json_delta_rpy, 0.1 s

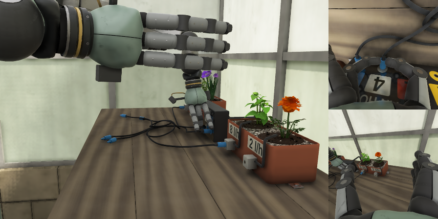R 446 -302 1115, 89 44 -7, 44 -90 -5, 126, tips 0 -75 145, 23 74 147, 0 74 147, -23 74 147. L 577 231 844, 12 -18 -98, 2 98 -17, 6, tips 0 12 128, 23 -103 129, 0 -11 130, -23 -104 128. Base. Camera 387 -727 1099, 7 98 -19, 100 -7 0

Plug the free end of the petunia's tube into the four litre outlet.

{"right": {"position": {"x": -0.4, "y": 0.0, "z": 0.2}}, "left": {"position": {"x": 2.3, "y": 1.0, "z": 0.3}, "grip": 0.00}}
